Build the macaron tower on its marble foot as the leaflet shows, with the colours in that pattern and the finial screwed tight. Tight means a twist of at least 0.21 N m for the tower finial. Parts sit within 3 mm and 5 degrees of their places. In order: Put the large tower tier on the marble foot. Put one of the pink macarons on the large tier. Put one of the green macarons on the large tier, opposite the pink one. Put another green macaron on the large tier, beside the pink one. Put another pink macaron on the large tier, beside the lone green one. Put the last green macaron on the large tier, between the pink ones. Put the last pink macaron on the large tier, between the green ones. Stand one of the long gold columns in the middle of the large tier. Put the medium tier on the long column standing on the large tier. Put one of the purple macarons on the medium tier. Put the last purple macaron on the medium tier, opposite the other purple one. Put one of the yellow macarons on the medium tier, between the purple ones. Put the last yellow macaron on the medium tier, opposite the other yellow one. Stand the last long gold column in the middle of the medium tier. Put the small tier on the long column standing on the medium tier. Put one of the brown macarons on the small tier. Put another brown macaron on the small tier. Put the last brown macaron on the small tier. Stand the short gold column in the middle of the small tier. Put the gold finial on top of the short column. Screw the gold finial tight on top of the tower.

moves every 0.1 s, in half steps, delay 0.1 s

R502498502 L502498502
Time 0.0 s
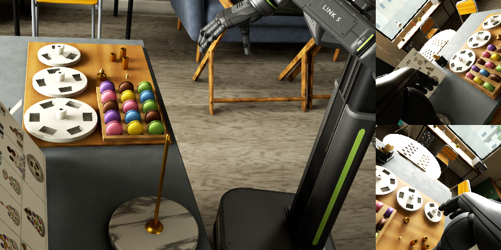C535 R498621587500600500400500500081t513490603i518589604m503590605r489590602l476588586e554565656 L537618495500600500600500499081t513510603i518411604m503410605r489410602l476412586e622605465

hold
Ri501500500r500491501l500498501
Rm501500500r500464495l502480506
Ri502500500m502500500r502446473l505455497
Rr502456456l506448474
Rr502478462l504466460
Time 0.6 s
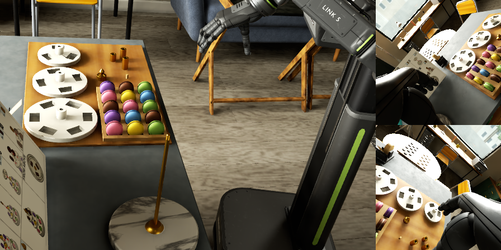C535 R498620587500600500400500500081t513490603i519589604m504590605r489555597l478567591e554565656 L536618495500600500600500499081t513510603i518411604m503410605r489410602l476412586e622605465

hold
Rr500500495l500499487
Ri500499500r500501496l500501495
R499512520496498500500t500506501i500491501m500494500r500501496 L518504505504504504500
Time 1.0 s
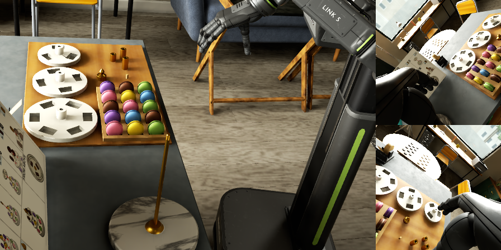C535 R498620587500600500400500500081t513489603i520589604m505590605r491533559l482533552e554565656 L536618495500600500600500499081t513510603i518411604m503410605r489410602l476412586e622605465

R493532548490494497500t500511501i500486501m500488500 L539514510511512513500
R485554583480488495500t500511501i500486501m500488500 L563522514521518519500e591566513
R477572611472480492500t500512500i500488500m500488500 L577526519529524526500e609594526
R473584627469476490500t500512500i500489500m500488500 L583528519534528530500
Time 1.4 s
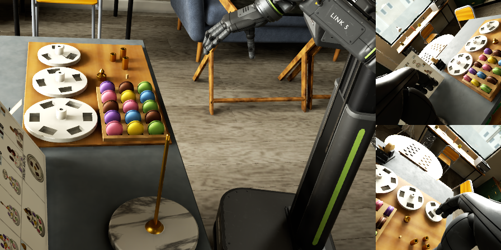C535 R497625592501600496400501498066t513499604i520576606m505579605r491534555l482533550e554568663 L541620495495600505600505495081t513510603i518411604m503410605r489410602l476412586e629609466

R470590634467476488500t500513500i500490500m500488500e522588634 L579528519538532530500
R468594634467484490500t500506500i500495500m500493500 L565528514539538524500
R470594634466492492500t500504500i500497500m500495500 L550522509535546518500
R470594634468504494500t500503500m500497500 L528516506527554512500
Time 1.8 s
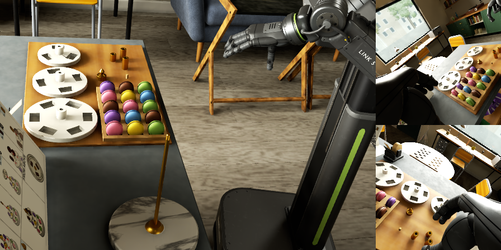C535 R492638612509597479401506484041t513512605i520564606m505566605r491534555l482533550e556582685 L553624499482595525596523481081t513510603i518411604m503410605r489410602l476412586e646625473

R472596635470518498500t500501500i500498500m500499500e543578579 L506510504516560505500e469498488
R472594635472534502500t501512498i500493499m500494498r500500499l501500499e544564567 L490506505504560500500e450470471
R476594631476548507500t500502500i500500499m500499500r501500500l501500500 L482504505496556498500e440458466
R479586621479556509500i500502500r500500501 L484504505494550498500e440454468
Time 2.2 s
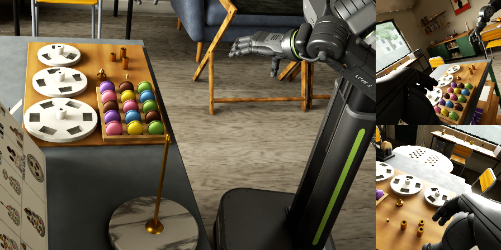C535 R487653632509592462401506490035t513515604i520561605m505563605r491534555l482533550e563595698 L555626500489591541585530456081t513510603i518411604m503410605r489410602l476412586e645628474

R486576605485554511500r500500501 L486504505492542498500e445462475
R489560584489544509500 L492504508492534500500e457468481
R490544562492530508500 L498504508492526500500
R494526538 L502504506494516500500
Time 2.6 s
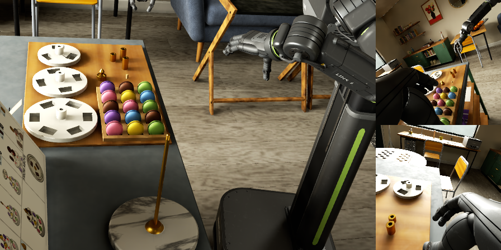C535 R483666649492588453402501518034t513516605i520563605m505563605r492534556l483533550e569602705 L553627501500592539571527435081t513510603i518411604m503410605r489410602l476412586e636621469

R497514520498508502500
L504502502498504500500
hold
hold
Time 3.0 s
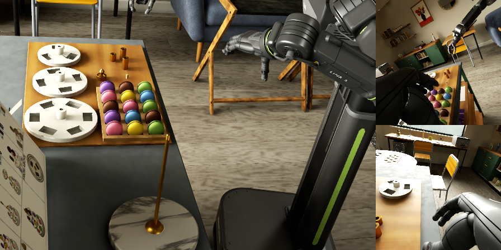C535 R482670654487587452403500525035t513516605i520563605m505563605r492534556l483533550e570605706 L553628501503593536566525429081t513510603i518411604m503410605r489410602l476412586e634620468

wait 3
R504498502 L504496502
hold
hold
R504498500
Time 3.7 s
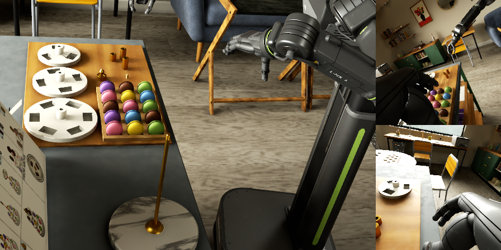C535 R482670654487587452403500525035t513516605i520563605m505563605r492534556l483533550e570605706 L553628501503593536566525429081t513510603i518411604m503410605r489410602l476412586e634620468

hold
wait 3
B502505502
B506514505
B510524508
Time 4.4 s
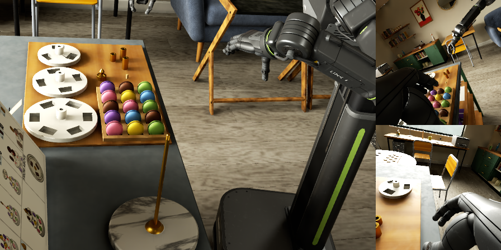C535 R482670654487587452403500525035t513516605i520563605m505563605r492534556l483533550e570605706 L553628501503593536566525429081t513510603i518411604m503410605r489410602l476412586e634620468

B514533510
B518542513
B521549515
L502500498 B523554518
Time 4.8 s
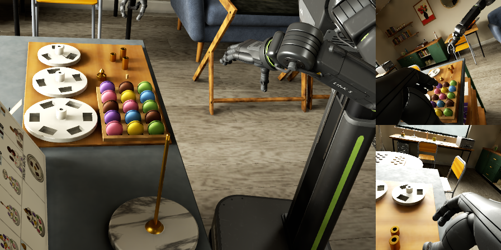C535 R475670636489587451403500522035t513516605i520563605m505563605r492534556l483533550e561605690 L550628486502593536568525431081t513510603i518411604m503410605r489410602l476412586e632620455

B524559519
B526563520
B527565521
B527565521
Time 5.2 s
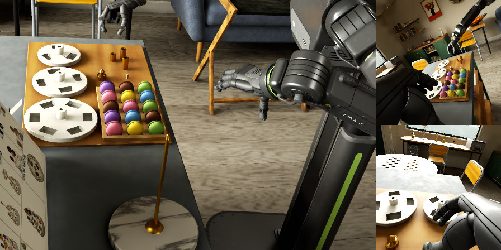C535 R463670603492587451401500517035t513516605i520563605m505563605r492534556l483533550e546605662 L546628457500593536572525435081t513510603i518411604m503410605r489410602l476412586e630620430

B526564520
B525561520
B523557519
B521552517
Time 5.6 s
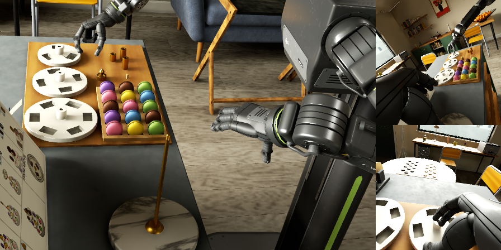C535 R451670564495587451401500511035t513516605i520563605m505563605r492534556l483533550e531605629 L544628423498593536575525439081t513510603i518411604m503410605r489410602l476412586e629620403

B519545514
B516537512
B512528509
B508519506
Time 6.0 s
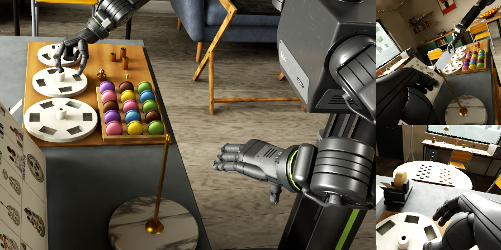C535 R445670536497587451400500507035t513516605i520563605m505563605r492534556l483533550e522605605 L544628400496593536578525443081t513510603i518411604m503410605r489410602l476412586e630620383

B504510503
hold
hold
hold
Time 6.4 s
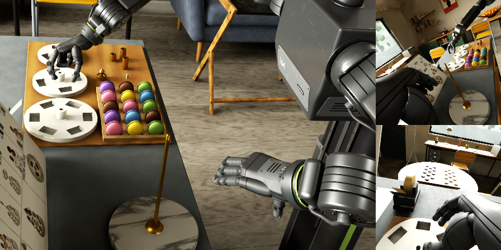C535 R444670529497587450400500505035t513516605i520563605m505563605r492534556l483533550e520605599 L544628394496593536579525444081t513510603i518411604m503410605r489410602l476412586e630620378

hold
hold
hold
hold
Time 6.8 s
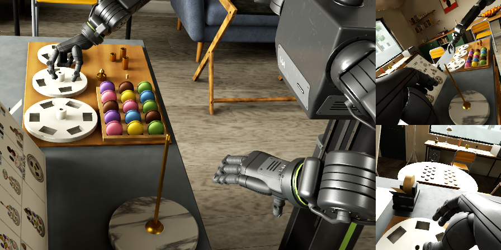C535 R444670530497587450400500506035t513516605i520563605m505563605r492534556l483533550e520605599 L544628394496593536579525444081t513510603i518411604m503410605r489410602l476412586e630620378

hold
R502498502498504500500
R502502500496510502500
R506530502494520502500
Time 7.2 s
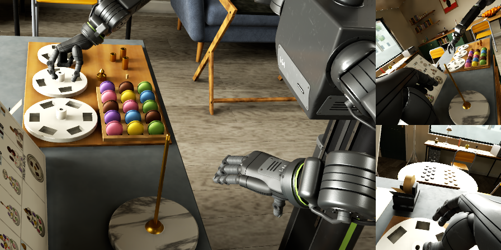C535 R444670530497587450400500506035t513516605i520563605m505563605r492534556l483533550e520605599 L544628394496593536579525444081t513510603i518411604m503410605r489410602l476412586e630620378

R510562505492528502500
R512582507496530502500
R512584505502530500500
R506568496506524498500
